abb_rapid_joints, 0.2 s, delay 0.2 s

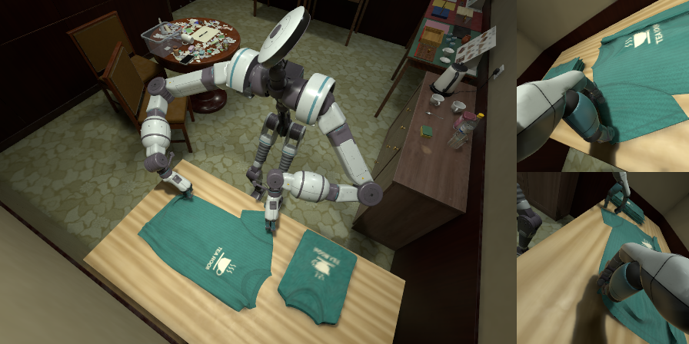R joints 71 63 -67 104 100 -59 -61, 590 -256 827, 0 -2 -100, 1 100 -2, 0, tips 13 56 150, 30 65 153, 5 74 156. L joints 51 55 -61 136 13 -102 96, 500 219 835, 0 1 -100, -85 -53 0, 63, tips 21 -17 154, 30 -100 155, 6 -100 155. Torso joints 486. Base. Camera 985 370 2012, -51 -24 -83, -49 87 5
T_ROB_R: MoveAbsJ [71.1,62.6,-67.4,104.4,100.1,-59.0,-60.7], vmax, fine, tool0;
T_ROB_R: g_MoveTo 0.0;
T_ROB_R: Set_thumb [13.0,55.9,149.6];
T_ROB_R: Set_index [30.1,64.9,153.3];
T_ROB_R: Set_middle [5.4,74.4,155.7];
T_ROB_L: MoveAbsJ [51.1,54.5,-61.1,136.5,13.5,-102.5,96.5], vmax, fine, tool0;
T_ROB_L: g_MoveTo 62.8;
T_ROB_L: Set_thumb [21.4,-16.5,153.6];
T_ROB_L: Set_index [29.8,-99.7,155.0];
T_ROB_L: Set_middle [5.6,-99.8,155.0];
Set_torso [485.8];
Set_base [0.0,0.0,0.0];

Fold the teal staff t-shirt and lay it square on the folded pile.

T_ROB_R: Set_thumb [25.7,85.0,135.8];
T_ROB_R: Set_index [28.8,43.5,142.4];
T_ROB_R: Set_middle [6.8,57.7,147.9];
T_ROB_L: MoveAbsJ [50.9,54.3,-61.3,136.6,13.0,-102.7,96.7], vmax, fine, tool0;
T_ROB_L: g_MoveTo 62.9;
T_ROB_L: Set_thumb [21.5,-16.6,153.6];
T_ROB_L: Set_index [30.1,-99.7,155.0];
T_ROB_L: Set_middle [5.6,-99.9,154.9];
Set_base [0.0,0.2,0.0];
